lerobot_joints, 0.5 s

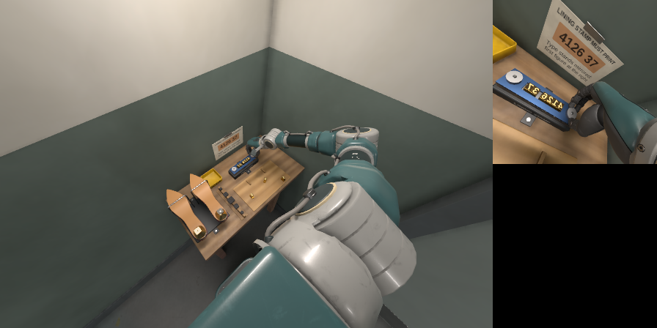R joints 21 67 -52 76 64 -21 12, 499 -457 862, 0 0 -100, 100 0 0, 16, tips 11 31 124, 24 61 125, 6 62 126, -10 43 56, -22 42 51. Torso joints 869. Base. Head -42 55. Camera 106 -55 1579, 42 -38 -82, -67 -74 0
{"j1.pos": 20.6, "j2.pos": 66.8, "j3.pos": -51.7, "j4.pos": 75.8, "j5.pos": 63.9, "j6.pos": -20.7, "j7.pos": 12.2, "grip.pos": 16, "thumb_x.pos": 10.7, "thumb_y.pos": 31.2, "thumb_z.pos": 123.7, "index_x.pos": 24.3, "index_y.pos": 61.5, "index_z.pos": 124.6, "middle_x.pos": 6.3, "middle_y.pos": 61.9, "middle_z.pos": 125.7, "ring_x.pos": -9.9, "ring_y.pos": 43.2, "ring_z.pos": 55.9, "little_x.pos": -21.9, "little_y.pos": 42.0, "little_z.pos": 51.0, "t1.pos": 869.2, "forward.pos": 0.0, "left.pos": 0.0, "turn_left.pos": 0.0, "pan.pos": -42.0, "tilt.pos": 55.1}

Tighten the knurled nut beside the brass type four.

{"j1.pos": 18.5, "j2.pos": 66.2, "j3.pos": -48.8, "j4.pos": 77.1, "j5.pos": 55.5, "j6.pos": -22.7, "j7.pos": 22.1, "grip.pos": 0, "thumb_x.pos": 24.7, "thumb_y.pos": 57.2, "thumb_z.pos": 113.7, "index_x.pos": 21.8, "index_y.pos": 50.3, "index_z.pos": 120.6, "middle_x.pos": 5.4, "middle_y.pos": 47.2, "middle_z.pos": 119.0, "ring_x.pos": -10.0, "ring_y.pos": 43.1, "ring_z.pos": 55.8, "little_x.pos": -21.3, "little_y.pos": 41.3, "little_z.pos": 51.5, "t1.pos": 869.2, "forward.pos": 0.0, "left.pos": 0.0, "turn_left.pos": 0.0, "pan.pos": -42.0, "tilt.pos": 55.0}
